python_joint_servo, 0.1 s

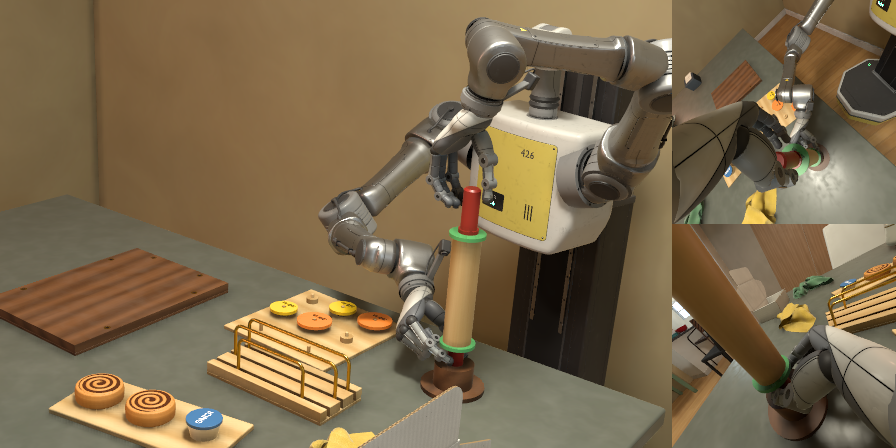R joints 66 6 -52 71 -136 35 -93, 621 338 62, -14 87 -47, 99 14 -3, 14, tips 15 28 134, 17 66 136, 7 49 68, -11 47 60. L joints 133 68 -115 80 143 -86 -52, 608 336 345, -6 34 -94, -14 93 35, 42, tips 14 -21 134, 25 -79 135, 6 -80 136, -11 -80 131. Torso joints 518. Base. Camera 1722 1374 822, -59 -73 -34, -79 61 5
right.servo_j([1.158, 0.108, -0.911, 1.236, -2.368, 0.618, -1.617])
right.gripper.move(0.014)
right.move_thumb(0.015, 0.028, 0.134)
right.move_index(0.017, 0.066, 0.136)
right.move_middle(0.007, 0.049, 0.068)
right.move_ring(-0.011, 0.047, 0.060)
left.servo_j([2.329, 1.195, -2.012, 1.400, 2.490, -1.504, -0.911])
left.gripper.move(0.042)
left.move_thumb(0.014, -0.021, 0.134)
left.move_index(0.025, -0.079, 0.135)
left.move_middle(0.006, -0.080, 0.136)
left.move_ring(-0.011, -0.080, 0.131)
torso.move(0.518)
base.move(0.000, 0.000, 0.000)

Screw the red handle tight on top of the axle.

right.servo_j([1.156, 0.108, -0.912, 1.235, -2.368, 0.617, -1.617])
right.gripper.move(0.000)
right.move_thumb(0.015, 0.043, 0.130)
right.move_index(0.019, 0.052, 0.131)
left.servo_j([2.377, 1.224, -2.068, 1.488, 2.392, -1.369, -0.419])
left.move_middle(0.006, -0.079, 0.136)
torso.move(0.519)
